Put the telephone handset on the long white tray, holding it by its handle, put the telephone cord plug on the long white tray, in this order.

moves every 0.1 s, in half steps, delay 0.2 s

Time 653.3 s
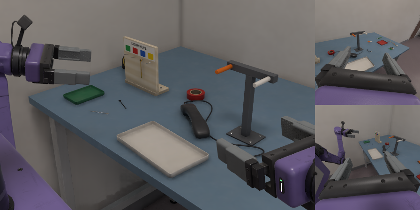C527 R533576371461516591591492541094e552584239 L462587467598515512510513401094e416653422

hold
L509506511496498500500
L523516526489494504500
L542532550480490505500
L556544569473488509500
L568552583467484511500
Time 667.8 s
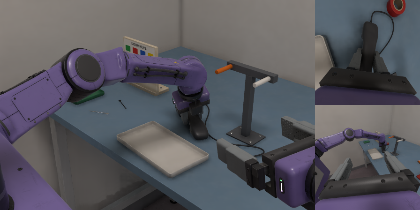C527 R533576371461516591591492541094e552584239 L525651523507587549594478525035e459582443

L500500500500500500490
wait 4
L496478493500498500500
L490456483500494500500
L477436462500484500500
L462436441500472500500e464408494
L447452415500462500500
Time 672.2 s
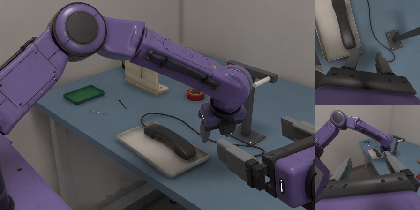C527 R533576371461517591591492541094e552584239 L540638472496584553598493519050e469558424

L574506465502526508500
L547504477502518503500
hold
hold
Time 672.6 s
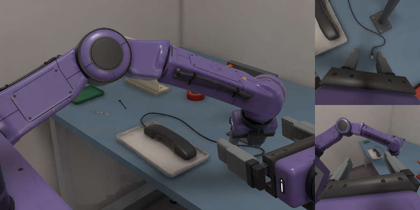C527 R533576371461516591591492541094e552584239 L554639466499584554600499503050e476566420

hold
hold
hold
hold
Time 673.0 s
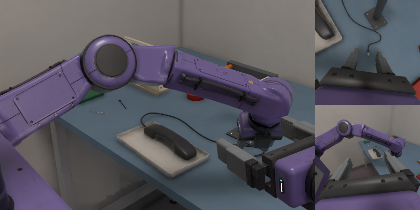C527 R533576371461516591591492541094e552584239 L557639464501584555600499499050e478567419

L506520506500498500474
L512540512499496503500
L514556515
L514556515
L507548512500498500500
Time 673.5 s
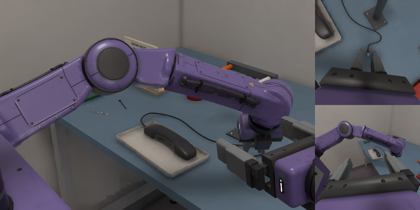C527 R532576371461516591591492541094e552584239 L558643465500584554600500500024e480573418

L503540510
L502530508
L501524506
L500516504
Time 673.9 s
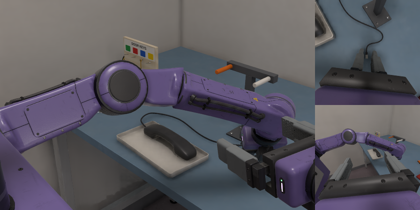C527 R533576371461516591591492541094e552584239 L559651467499584554600501501024e482579418

hold
hold
hold
hold
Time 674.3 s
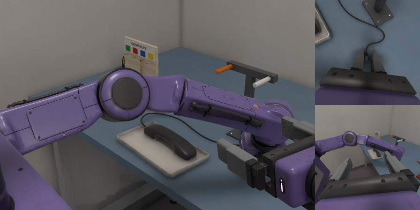C527 R533576371461516591591492541094e552584239 L559654468499584554600501501024e483582418

L500498500500500500476
hold
hold
L500500500
hold
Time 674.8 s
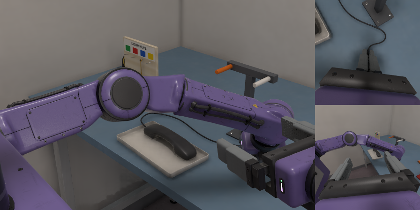C527 R533576371461516591591492541094e552584239 L559654468499584554600501501006e483581418

hold
L492478502500506500500e484472516
L481458504500516500500
L457446507500530500500
L431452509498542501500
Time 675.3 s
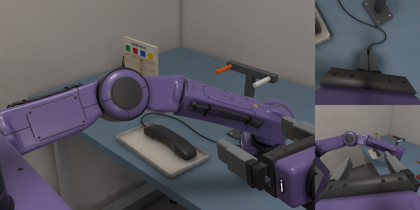C527 R533576371461516591591492541094e552584239 L559652468500584554600501500006e481578420

L402470512498552501500
L383484514497558502500
L371498514497562502500e348426573
L368502514497562502500e336452573
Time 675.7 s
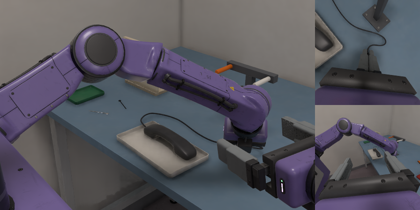C527 R533576371461516591591492541094e552584239 L547645470513584553597501475006e464558429

L367504512497562502500
L369502511497562502500
L376504511497560502500
L387506510497556502500
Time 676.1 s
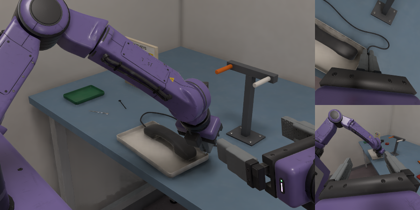C527 R533576371461516591591492541094e552584239 L528645472528584546584501446006e443551438

L409516508498544501500
L433526505498534501500e402548519
L461534505e448540515
L479536503
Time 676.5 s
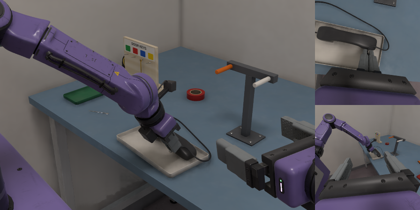C527 R532576371461516591591492541094e552584239 L508645474541585533562500422006e415555445

L490534503
L496528500
L498518501500500500500
L500508500
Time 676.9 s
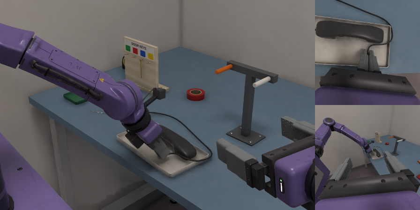C527 R533576371461516591591492541094e552584239 L503651474543586529555500417006e408561447

hold
hold
L500502500500500500514
hold
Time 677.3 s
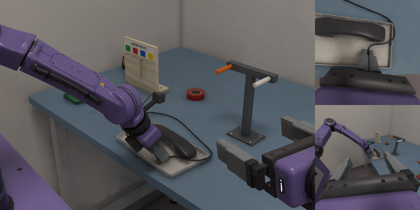C527 R533576371461516591591492541094e552584239 L503653474543585529555500417006e409561447

hold
hold
L500496500
L497484499
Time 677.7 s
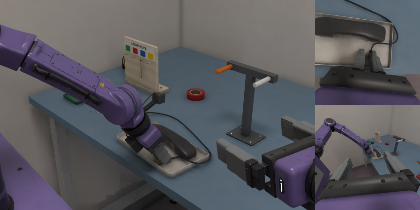C527 R533576371461516591591492541094e552584239 L503653474543585529555500417020e409561447

L496468498
L492446495
L488430491
L481410488e447484478
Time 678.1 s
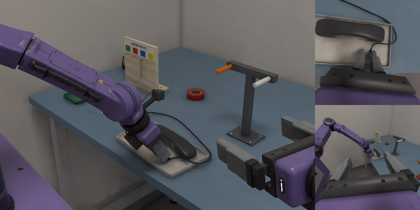C527 R533576371461516591591492541094e552584239 L502649474544585529555500417020e407560446

L476398484e440486473
L475398482e442490474
L477412486e455490476
L487444489e472494484
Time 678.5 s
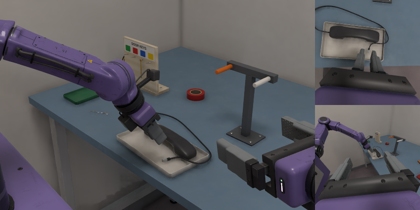C527 R533576371461516591591492541094e552584239 L499635472544585529555500417020e400558443

L492472495
hold
hold
L500500500
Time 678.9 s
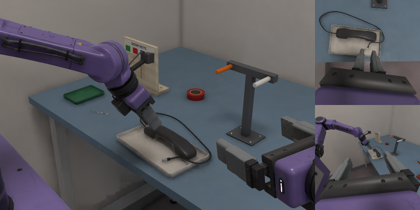C527 R533576371461516591591492541094e552584239 L497626470544585529555500417020e393557440

hold
hold
hold
hold
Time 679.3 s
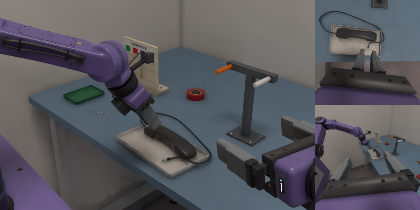C527 R533576371461516591591492541094e552584239 L497626470543585529555500417020e393557440

hold
hold
hold
hold
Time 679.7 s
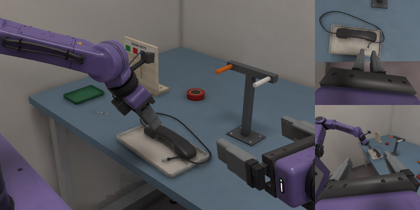C527 R533576371461516591591492541094e552584239 L497626470543585529555500417020e393557440

done
